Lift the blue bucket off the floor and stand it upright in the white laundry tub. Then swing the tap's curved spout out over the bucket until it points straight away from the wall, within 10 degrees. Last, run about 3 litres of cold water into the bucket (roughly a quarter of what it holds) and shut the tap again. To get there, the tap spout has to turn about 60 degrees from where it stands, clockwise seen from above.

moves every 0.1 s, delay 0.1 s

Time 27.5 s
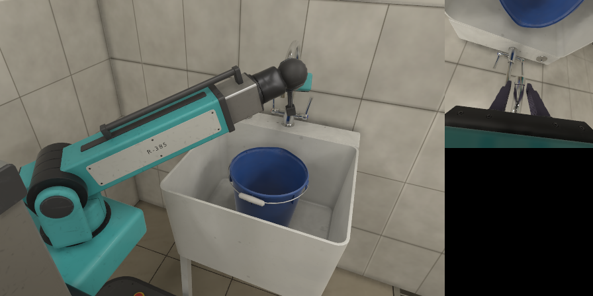C534 R550601484511550586401500513051e519574416

R500499499
R499494491
R498489482
R500486470
R506487464501498500497
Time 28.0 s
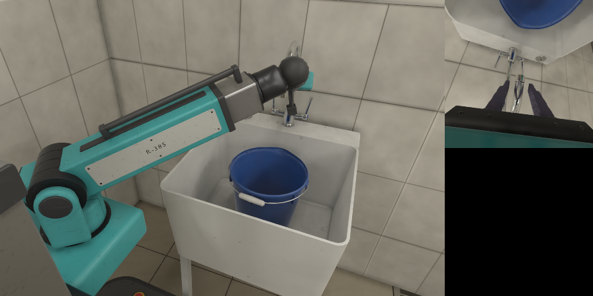C534 R549598479511550586401500513052e519572413

R521497467502495501500
R536511477503493503500
R544521495505492503500
R544525512506492503500
R539526527505493503500
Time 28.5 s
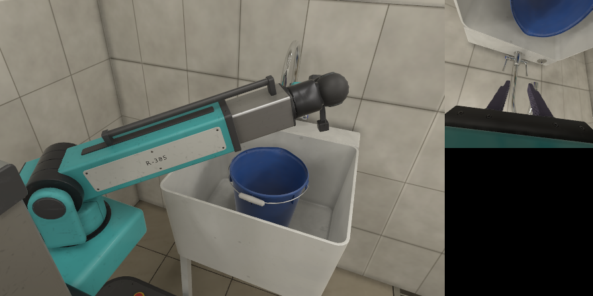C534 R564602469500545589400496502049e536575401

R534526536505494503496
R529525541505495502500
R526525543504496502500
R522524546504497502500
R519523547504497502495
